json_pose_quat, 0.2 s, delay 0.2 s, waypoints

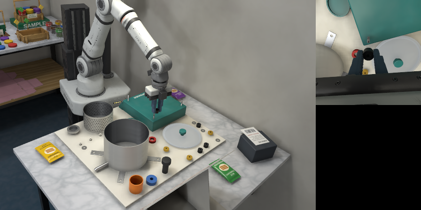R 543 139 136, 0 0 -100, -3 100 0, 20. Base. Camera 1457 -464 872, -70 46 -55, 50 86 9
{"arm": {"position": [0.543, 0.139, 0.136], "rotation": [0.002, -0.015, 1.000, -0.002], "gripper": 0.020}, "base": [0.000, 0.000, 0.000]}

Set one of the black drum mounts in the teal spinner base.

{"arm": {"position": [0.533, 0.139, 0.140], "rotation": [-0.001, -0.015, 1.000, -0.002], "gripper": 0.016}}
